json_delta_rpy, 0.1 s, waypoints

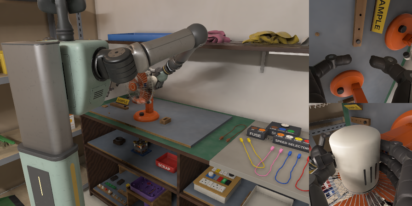R 634 -72 1020, 15 80 -59, -17 -57 -81, 67, tips 0 -47 144, 23 36 146, 0 37 146, -23 38 146. L 646 203 959, 37 -4 -93, 91 -21 37, 27, tips 0 24 129, 23 -103 129, 0 -22 130, -23 -103 129. Base. Camera -673 -732 1369, 85 41 -31, 43 -90 -2

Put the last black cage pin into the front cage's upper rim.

{"right": {"position": {"x": -0.9, "y": -0.2, "z": -5.1}, "rotation": {"roll": -0.1, "pitch": 0.9, "yaw": -0.4}, "grip": 0.41, "thumb": {"thumb_x": 0.0, "thumb_y": 48.5, "thumb_z": -14.6}, "index": {"index_x": 0.0, "index_y": -23.8, "index_z": -5.3}, "middle": {"middle_x": 0.0, "middle_y": -25.2, "middle_z": -5.6}, "ring": {"ring_x": 0.0, "ring_y": -25.2, "ring_z": -5.8}}, "left": {"position": {"x": 23.7, "y": 16.1, "z": -28.9}, "rotation": {"roll": 0.1, "pitch": 11.2, "yaw": 6.0}, "thumb": {"thumb_x": 0.0, "thumb_y": 0.1, "thumb_z": 0.0}, "index": {"index_x": 0.0, "index_y": 0.9, "index_z": 0.5}, "middle": {"middle_x": 0.0, "middle_y": 0.1, "middle_z": 0.1}, "ring": {"ring_x": 0.0, "ring_y": 0.8, "ring_z": 0.6}}}
